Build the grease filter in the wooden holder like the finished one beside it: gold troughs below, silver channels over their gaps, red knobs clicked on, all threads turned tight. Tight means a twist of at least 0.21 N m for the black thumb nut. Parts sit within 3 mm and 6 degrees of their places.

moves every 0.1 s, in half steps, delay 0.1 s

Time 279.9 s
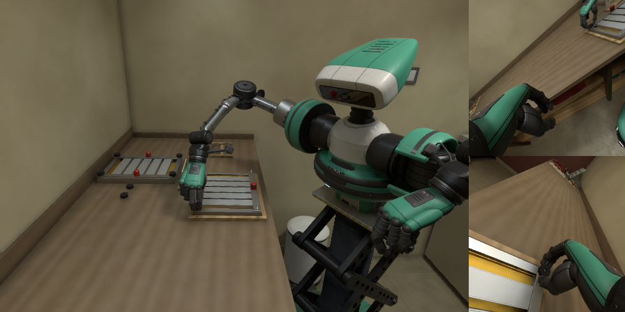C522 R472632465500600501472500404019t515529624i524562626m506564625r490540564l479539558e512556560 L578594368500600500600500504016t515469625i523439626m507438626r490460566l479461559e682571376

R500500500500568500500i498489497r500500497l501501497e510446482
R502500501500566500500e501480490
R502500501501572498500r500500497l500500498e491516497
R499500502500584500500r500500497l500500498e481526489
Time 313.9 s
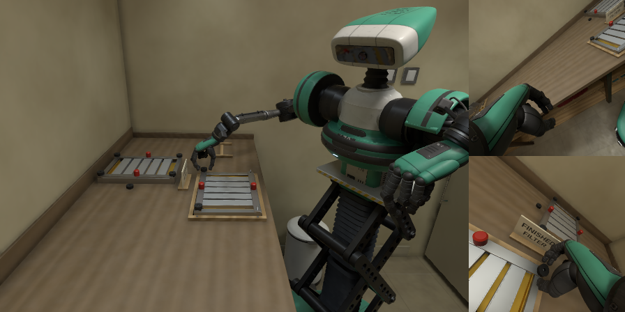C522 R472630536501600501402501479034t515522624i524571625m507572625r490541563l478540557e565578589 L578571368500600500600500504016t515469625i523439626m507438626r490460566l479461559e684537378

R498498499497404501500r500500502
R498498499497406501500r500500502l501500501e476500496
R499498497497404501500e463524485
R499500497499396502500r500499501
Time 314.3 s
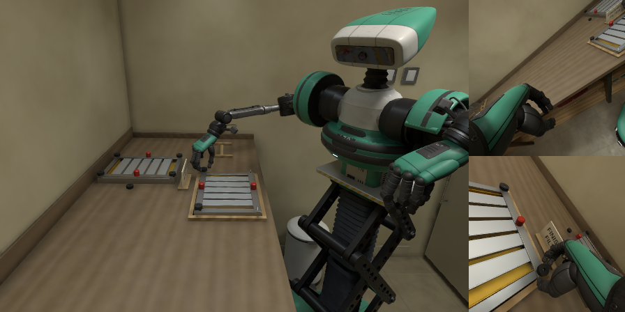C522 R471630536500600500431501428034t515522624i524571625m507571625r490541565l478540558e561577588 L578571368500600500600500504016t515469625i523439626m507438626r490460566l479461559e684537378

R499500497500390500500l500499501
R499500497500386500500
R499500496500386500500e392426476
R501500498500398500500
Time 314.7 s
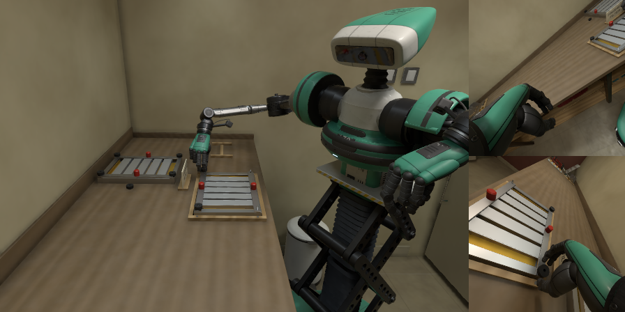C522 R471630535500600500502500400034t515522624i524571625m507571625r490540566l478539559e542569585 L578571368500600500600500504016t515469625i523439626m507438626r490460566l479461559e684537378

R501498503500412500500l501500500
R501498504500418500500e401366436
R499498502499410502500
R502504494500394500500
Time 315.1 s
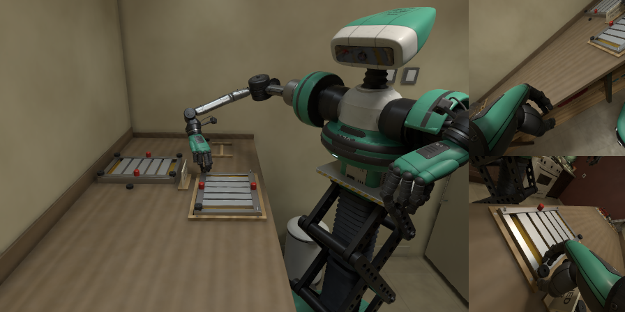C522 R471630536500600500568501427034t515522624i524571625m507571625r490540566l479539559e522545572 L578571368500600500600500504016t515469625i523439626m507438626r490460566l479461559e684538378

R500502494500386500500
R501502496500386500500
R501500498500386500500
R500500500500394500500
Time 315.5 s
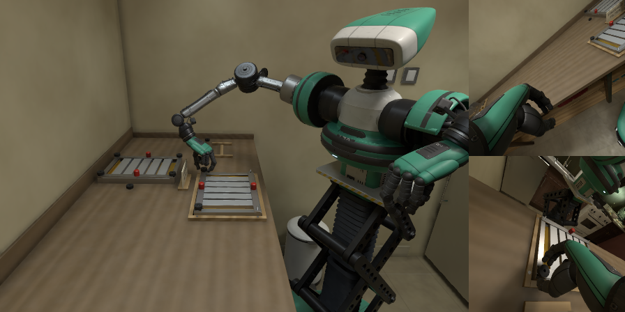C522 R471630535500600500599500489034t515522624i524571625m507571625r490540566l479539559e512540557 L578571368500600500600500504016t515469625i523439626m507438626r490460566l479461559e684538378

R500498500500432500500
R500498500500474500500
hold
hold
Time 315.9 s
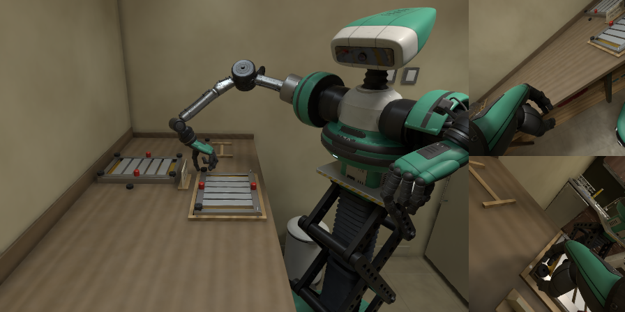C522 R471630535500600500596500529034t515522624i524571625m507571625r490540566l479539559e511538555 L578571368500600500600500504016t515469625i523439626m507438626r490460566l479461559e684538378

R500500500500502500500t500505500i500495500m500496500
R500500500500504500500
R500500500500506500500t500505500i500495500m500495500
R500500500500514500500t500504500i500495500m500495500
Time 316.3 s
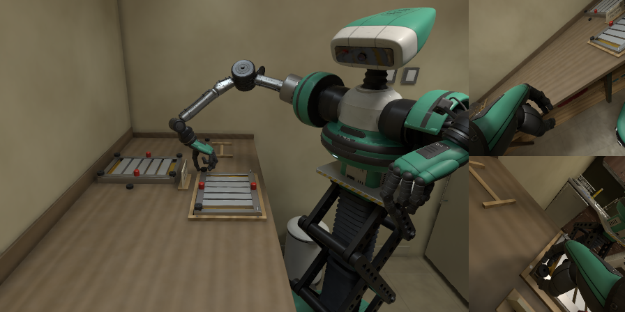C522 R471630536500600500596500527026t515526624i524567625m507568625r490540566l479539559e511539555 L578571368500600500600500504016t515469625i523439626m507438626r490460566l479461559e684538378

R502500501500552500500t500502500i500495500m500495500e506504513
R502500501500594500500t500499500i500495500m500495500
R499498502500616500500i499500500m500495500
R499500504500620500500i500501500m500495500
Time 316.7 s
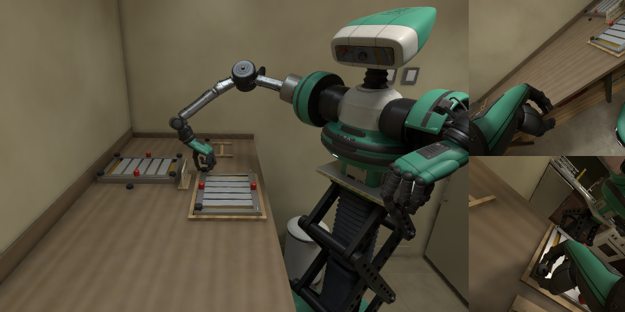C522 R471630535500600500599500483022t514526625i524563626m507562625r490540566l479539559e514541561 L578571368500600500600500504016t515469625i523439626m507438626r490460566l479461559e684537378

R499498502498610499500t502507499i499497499m499499499
R499498504498598499500t501513497i499492498m499495497r500501498l500500498
R499498504500590500500t502519495i499490497m499491495r500500497
R501500498500582500500i499490497m499489495l501500497
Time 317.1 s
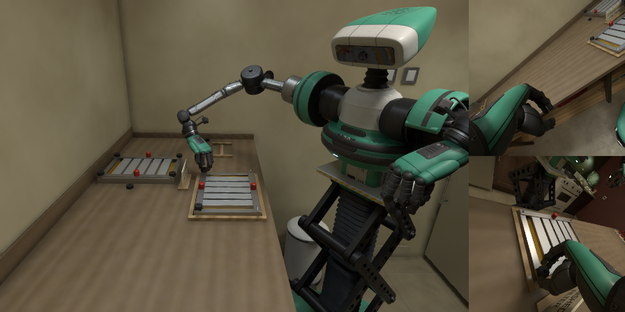C522 R471630536500600500561500420020t514528624i524563626m506564626r490540565l479539559e527550577 L578571368500600500600500504016t515469625i523439626m507438626r490460566l479461559e684537378

R499500496497576501500m499487495r500500497l501501497
R498498499497576501500t502511497i499494498m500491496r500500497
R499498502500592500500t501514496l500500498e593576526
R499498502500610500500t501512497m500492497r500500497l500500498
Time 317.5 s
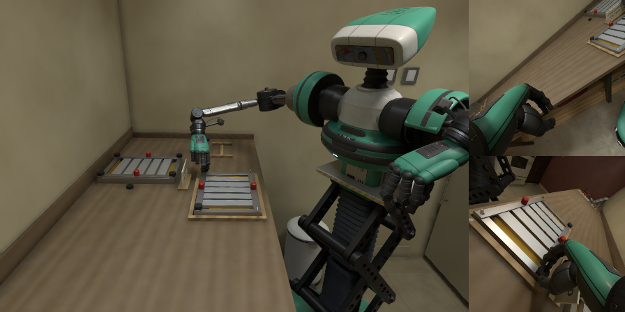C522 R471630535500600500500500400020t514528624i524561625m506563625r490540561l479540555e546573585 L578571369500600500600500504016t515469625i523439626m507438626r490460566l479461559e684537378

R499496502500616500500t501514496i498494498l500500498
R499496502500614500500t501516496i498492498m499490496r500501497l500501498e581512517
R499498502500608500500t501517495m499489495l500501498
R500498500498602499500t501516496i499491497r500501498
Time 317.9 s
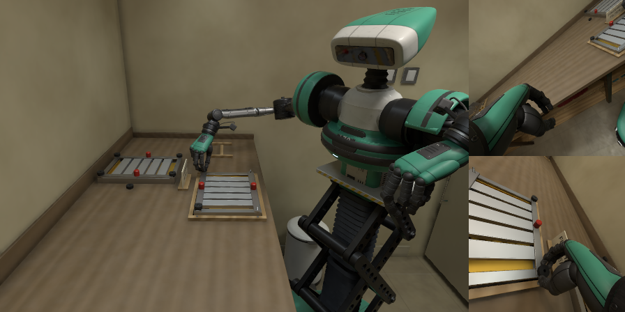C522 R471630535500600501428501431019t514529624i524562626m506564626r490541558l478540553e563578589 L578571368500600500600500504016t515469625i523439626m507438626r490460566l479461559e684537378

R500498500498602499500i498490497r500501498l500501499
R500498500500604500500
R502498501500606500500
R500498500500612500500r500502499l500501499e451518483
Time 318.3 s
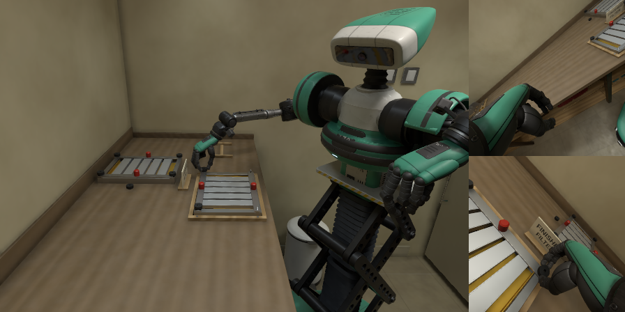C522 R471630535500600500401500488019t514528624i524562626m505563626r490542556l478541551e565583587 L578571368500600500600500504016t515469625i523438626m507438626r490460566l479461559e684537378

R500500500501618498500
R500500500501620498500
R500500500501610498500e392484469
R502498501503572499500
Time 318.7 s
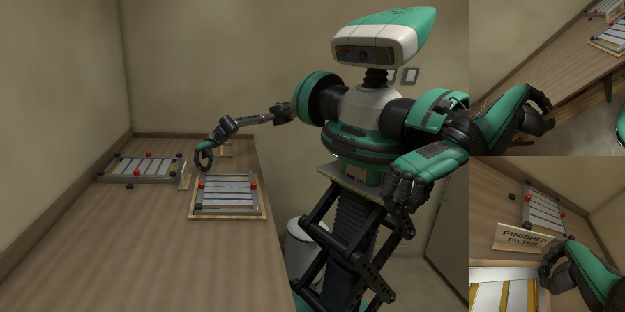C522 R471630535499600499423500564019t513529624i523561625m505564626r490543556l478542551e547583582 L578571369500600500600500504016t515469625i523439626m507438626r490460566l479461559e684537378

hold
hold
hold
R502498501501498498500t503512497i499494498m500491496
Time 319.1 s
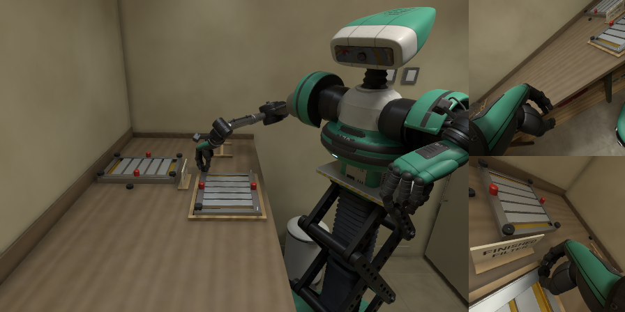C522 R471630536499600500439499579019t512528624i523561626m505564626r490543556l478542551e543582580 L578571368500600500600500504016t515469625i523439626m507438626r490460566l479461559e684537378

R502498501501496498500t501504499i500498499m500497499
R502498501501494498500t499500500i500501500m500501500e502490505
R504498499501486498500t499499500i500501500m500501500e513498506
R504500499501448498500t499498500i500502500m500502500e554518514
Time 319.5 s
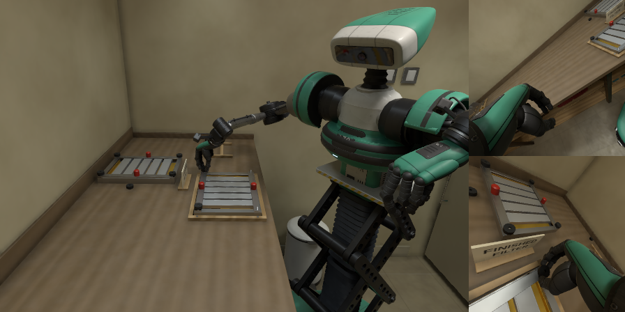C522 R471630536499600500436500577022t513527624i524563626m505565626r490543556l478542551e545581581 L578571368500600500600500504016t515469625i523439626m507438626r490460566l479461559e684537378

R504500501500406500500t500498500i500502500m500502500
R504500506502384501500t500494500i499506500m500505500r500499501l500499501
R502498505501380503500t502496500i499508499m500506499r500499502l501497503
R501498503501384503500i500507499m501504499r500498506l501497506
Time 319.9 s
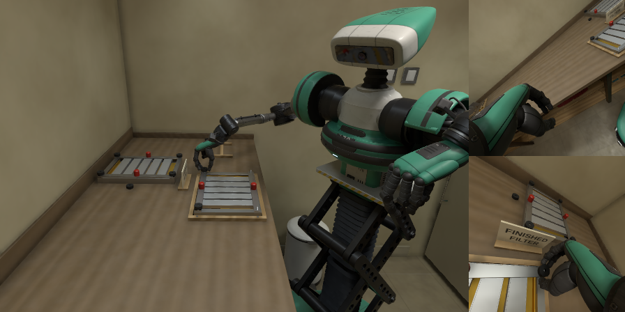C522 R472630536501600500403501523030t512524624i523568626m505569626r490543556l478542551e563583586 L578571368500600500600500504016t515469625i523439626m507438626r490460566l479461559e684537378

R499498502499390502500t502499500i500503500r500499504l501499504
R497500501499396502500i501500500r500498507l500500502
R497500501499398502500t501500500l500500502
R497500501499398502500r500499505e463492498
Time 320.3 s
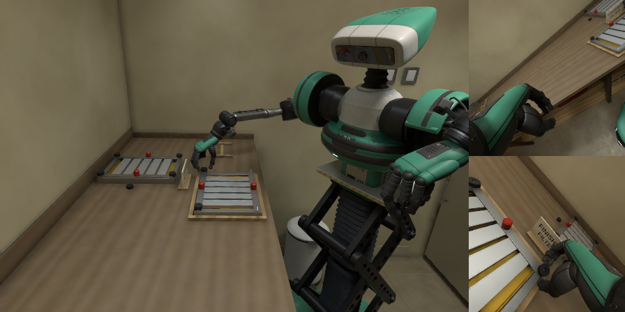C522 R472630536500600501414501449035t514522624i524572625m506572625r491540563l478540556e565577589 L578571368500600500600500504016t515469625i523439626m507438626r490460566l479461559e684537378

R498498499497394501500
R498498499498390499500l500500502
R499500497500384500500
R499500497500382500500e391436477
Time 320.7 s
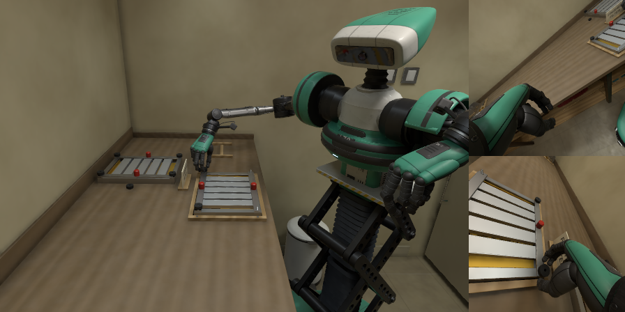C522 R472630536500600500473500404035t515522624i524572625m506572625r490540566l478539558e551574587 L578571368500600500600500504016t515469625i523439626m507438626r490460566l479461559e684537378

R501500498500392500500l501500501
R500500500500404500500
R501498504500406500500e391360437
R498496506502400501500
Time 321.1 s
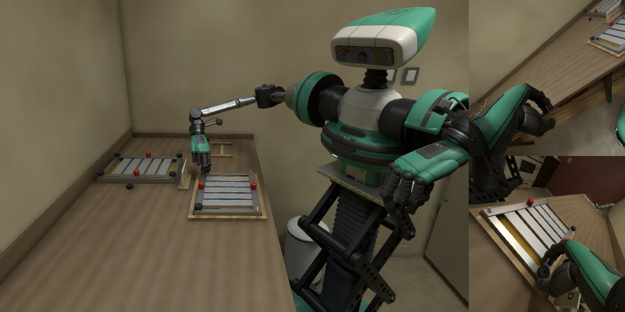C522 R472630536500600500553500415035t515522624i524572625m506572625r490540566l479539559e529552578 L578571368500600500600500504016t515469625i523439626m507438626r490460566l479461559e684537378

R501500498500392500500
R501502492498384499500
R501502496500380500500
R501500498500380500500
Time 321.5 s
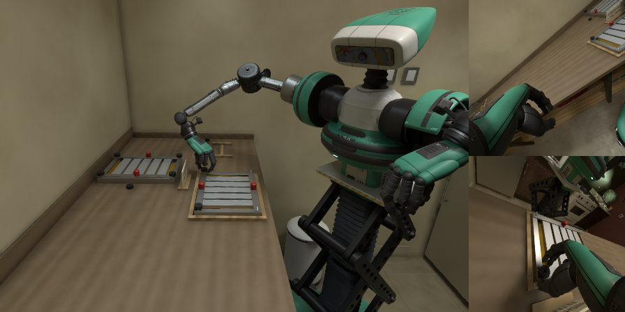C522 R472630536500600500595500469035t515522624i524572625m506572625r490540566l479539559e513541560 L578571368500600500600500504016t515469625i523439626m507438626r490460566l479461559e684537378

R500500500500394500500
R500498500500436500500
R500498500
hold
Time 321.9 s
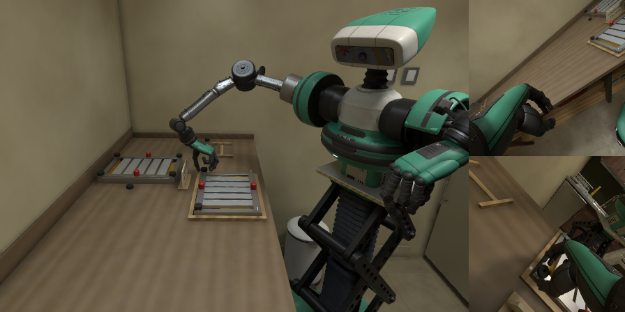C522 R472630536500600500596500529035t515522624i524572625m506572625r490540566l479539559e511538555 L578571368500600500600500504016t515469625i523439626m507438626r490460566l479461559e684537378

hold
Rt500504500i500497500m500497500
R500500500500504500500t500505500i500496500m500495500
R500500500500506500500t500505500i500496500
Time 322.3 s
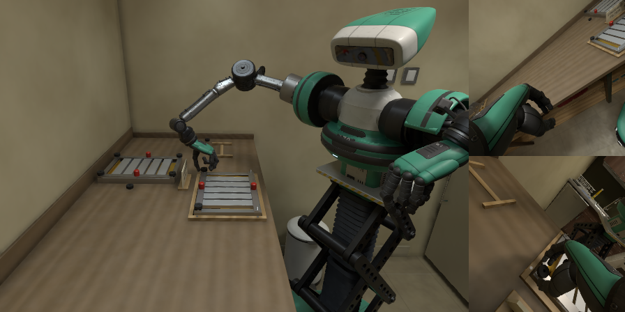C522 R472630536500600500596500529032t515524624i524570625m506571625r490540566l479539559e511538555 L578571368500600500600500504016t515469625i523439626m507438626r490460566l479461559e684537378

R500500500500514500500t501500500i500496500m500495500
R500500500500552500500t500499500i500496500m500495500
R502500501500594500500i500496500
R501498503500616500500i500496500m500495500
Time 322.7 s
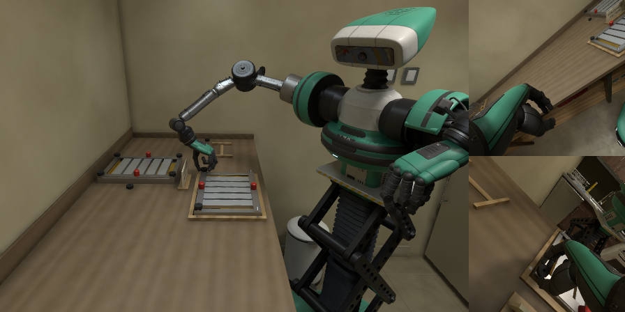C522 R471630535500600500600500504025t515524625i524565625m506564625r490540566l479539559e512541559 L578571368500600500600500504016t515469625i523439626m507438626r490460566l479461559e684537378

R499498504500620500500i500496500m500495500e546522569
R499498502498612499500i500496500m500495500
R499496502500604500500i500495500m500500499
R500498500500594500500t501508499i499498500m500496498r500500499
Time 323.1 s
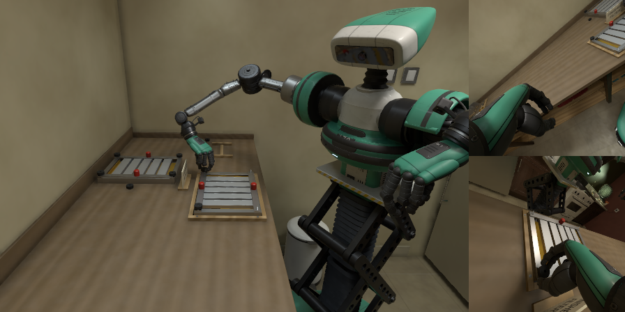C522 R472630536500600500572500430023t515524625i524561625m507563627r490540566l479539559e524547574 L578571368500600500600500504016t515469625i523439626m507438626r490460566l479461559e684537378

R499500497497588501500t501514497i499496498m499492496r500500497l500500498e600624572
R497500497497582501500t502519495i498494497m499488495
R497498503500590500500t500517496i499495498m499492497r500500497l501500497
R497498501500606500500t500510497i499496498m500492497r500500497
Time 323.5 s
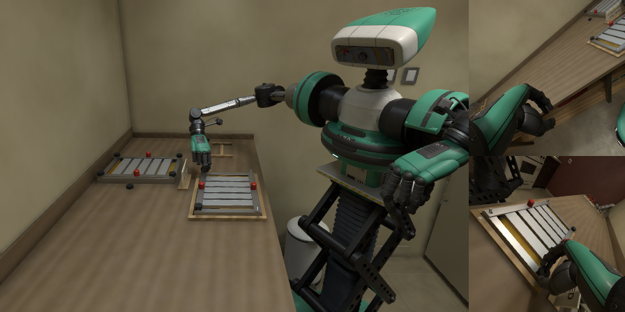C522 R472630536500600500518500402019t516528624i524561625m506563626r491540564l479539558e543569585 L578571369500600500600500504016t515469625i523439626m507438626r490460566l479461559e684537378

R499498502500616500500t499512497i499495498m500491497l501500498
R499498504500614500500t499513496i499494498m499490496r500500497l500500498
R499498504500610500500t499514496i499492498m499488496r499500497l500500498e571504514
R499498502500604500500l500500498
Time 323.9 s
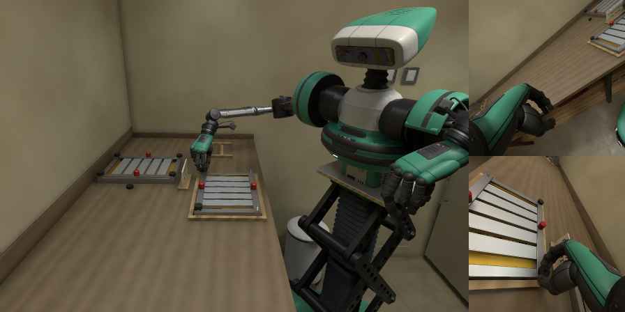C522 R472631536501600500442500418019t516529624i524561625m506564626r491540561l479539555e562578588 L578571368500600500600500504016t515469625i523439626m507438626r490460566l479461559e684537378

R500498500500598500500r500501497l500501498
R500498500500598500500t499514496m499488495r500501498l500501498
R500500500500602500500
R500500500500610500500
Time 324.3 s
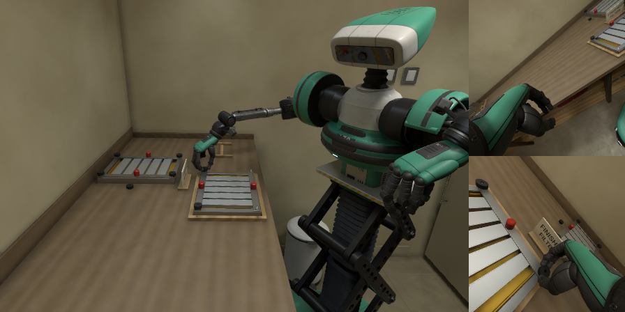C522 R472631536500600500403500476018t516528624i524560625m506564626r490540558l479540552e566581588 L578571368500600500600500504016t515469625i523438626m507438626r490460566l479461559e684537378

R502500501500616500500i498494498r500501499l500501499
R503500499499618497500e411508476
R503500499499618497500
R502500501501596498500t500514496i499494498m500488495r499501499l500501499e402478472
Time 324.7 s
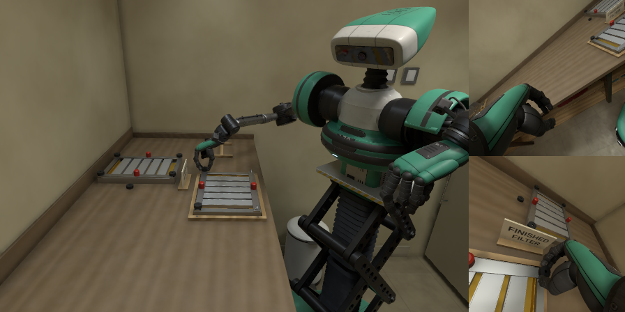C522 R471631536499600498416500554018t514529624i523560625m506564626r490541557l478541551e551584583 L578571369500600500600500504016t515469625i523439626m507438626r490460566l479461559e684537378

R504498501503554497500
hold
hold
hold
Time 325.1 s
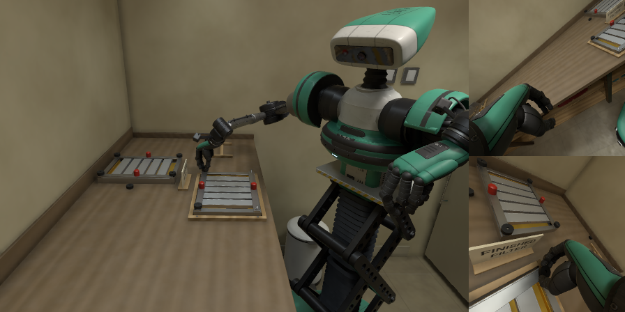C522 R471630536499600500439500580018t514529624i523560625m506564626r490542556l478542551e544582581 L578571368500600500600500504016t515469625i523438626m507438626r490460566l479461559e684537378

R504500499501496498500t500508498i500497499m500493497r500501500
R504500499501494498500t500501500i500499500m500499500r500501500
R504500499501494498500t500499500i500501500m500501500r500499500
R504500499501486498500t500498500i499501500m500501500r500499500
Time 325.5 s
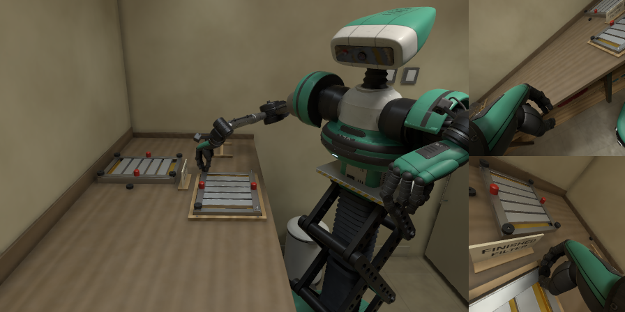C522 R471630536499600500437499577022t514528624i524562625m506566627r490542556l478542551e544581581 L578571368500600500600500504016t515469625i523439626m507438626r490460566l479461559e684537378

R502500501501448498500t500498500i499502500m500502500e554520514
R501502503501406498500t500497500i500502500m500502500
R502500505503384499500t500494500i500509500m500507499r500500503l500499501
R502498505502380501500t501496500i500508500m500505499r500499503l501498505e588486526
